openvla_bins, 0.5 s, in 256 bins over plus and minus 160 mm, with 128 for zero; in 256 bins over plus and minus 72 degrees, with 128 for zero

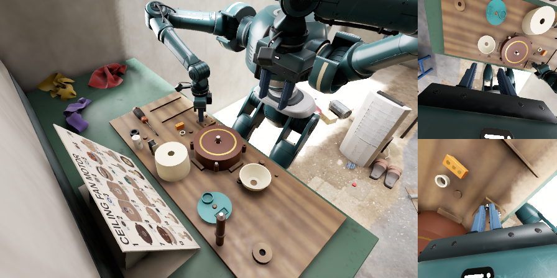R -33 -90 966, 1 71 70, 1 -70 71, 10. L 146 -93 528, 0 70 72, -64 -55 54, 46. Base. Camera 1485, -1 -71 -71

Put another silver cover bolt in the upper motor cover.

140 105 87 128 129 129 19 128 128 128 128 128 128 106 128 128 128
